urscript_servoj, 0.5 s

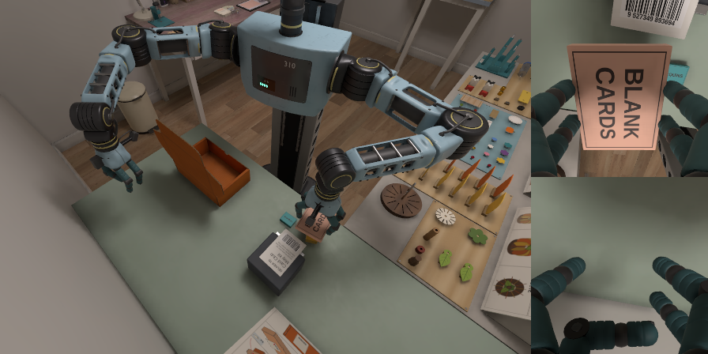R joints 100 48 -102 81 -87 80 122, 578 -282 141, 14 0 -99, -1 100 0, 58, tips 19 -37 131, 19 37 131, -19 37 131, -19 20 93. L joints 95 70 -96 119 -90 88 -46, 415 274 120, 1 1 -100, -9 -100 -1, 74, tips 18 45 131, 19 -45 131, -19 -45 131, -19 45 131. Torso joints 656. Base. Camera 765 291 752, -52 -27 -81, -47 88 0
servoj([1.7449, 0.8333, -1.7765, 1.4103, -1.5196, 1.3960, 2.1325]) # right
rq_move(123) # right
set_thumb([0.019, -0.037, 0.131]) # right
set_index([0.019, 0.037, 0.131]) # right
set_middle([-0.019, 0.037, 0.131]) # right
set_ring([-0.019, 0.020, 0.093]) # right
servoj([1.6512, 1.2186, -1.6669, 2.0806, -1.5699, 1.5393, -0.8011]) # left
rq_move(86) # left
set_thumb([0.018, 0.045, 0.131]) # left
set_index([0.019, -0.045, 0.131]) # left
set_middle([-0.019, -0.045, 0.131]) # left
set_ring([-0.019, 0.045, 0.131]) # left
set_torso([0.656])
set_base([0.000, 0.000, 0.0000])

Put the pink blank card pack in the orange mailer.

servoj([1.7472, 0.8342, -1.7754, 1.4112, -1.5185, 1.3982, 2.1323]) # right
servoj([1.6499, 0.8462, -1.6666, 2.1222, -1.5442, 1.5097, -1.0310]) # left
rq_move(119) # left
set_thumb([0.018, 0.035, 0.131]) # left
set_index([0.019, -0.029, 0.131]) # left
set_middle([-0.019, -0.030, 0.131]) # left
set_ring([-0.019, 0.030, 0.131]) # left
set_torso([0.654])
set_base([0.000, 0.000, -0.0002])
